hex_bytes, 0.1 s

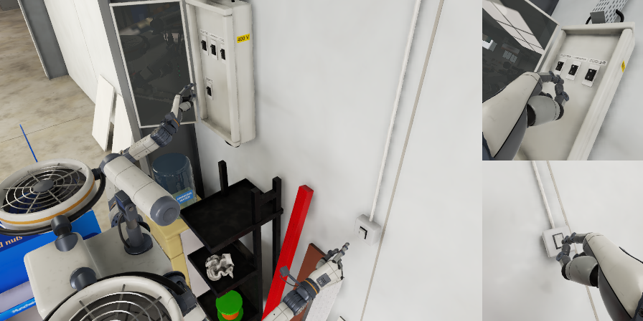R 269 1024 850, 42 18 89, 74 -64 -22, 0, tips 33 78 95, 29 111 121, 5 40 64, -10 38 59, -22 38 55. L -192 631 1294, 85 8 52, 39 57 -72, 0, tips 33 -78 94, 29 -109 121, 6 -40 64, -10 -38 59, -22 -37 55. Camera 2412, -3 58 81, 100 5 0

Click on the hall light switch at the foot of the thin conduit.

80D7BD753800800800FFF800800800800800800800800800800800800800800800800800800800800800FFF800800800800800800800800800800800800800800800
